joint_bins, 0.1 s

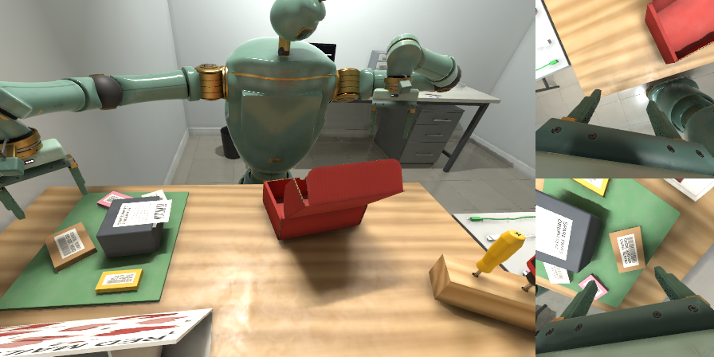R joints 106 66 -75 65 131 -130 6, 552 -549 131, 1 1 -100, 64 -77 0, 100. L joints 138 75 -89 141 154 -127 78, 370 293 201, 21 5 -98, -55 -82 -16, 80. Torso joints 188. Base. Camera 989 -156 498, -80 12 -59, 11 99 5

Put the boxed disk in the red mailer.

128 128 128 128 128 128 128 232 128 128 128 128 128 128 128 186 128 133 128 127
